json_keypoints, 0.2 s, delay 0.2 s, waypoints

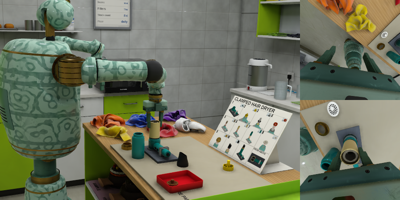R 516 -97 148, 0 -1 -100, 99 -17 0, 51. L 376 270 286, 0 0 -100, 26 -96 0, 86. Base. Camera -486 -1582 647, 54 82 -21, 84 -54 3
{"right": {"points": [516.0, -95.1, 268.1, 480.8, -90.6, 148.1, 550.7, -102.4, 148.1]}, "left": {"points": [376.0, 270.5, 406.0, 389.5, 219.5, 285.9, 361.7, 321.3, 286.0]}, "base": [0.0, 0.0, 0.000]}

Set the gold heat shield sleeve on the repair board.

{"right": {"points": [515.5, -97.2, 349.8, 481.1, -92.9, 230.1, 548.1, -103.9, 229.6]}, "left": {"points": [375.2, 271.1, 405.7, 388.9, 219.2, 286.1, 362.0, 321.3, 285.3]}, "base": [0.2, 0.0, 0.000]}
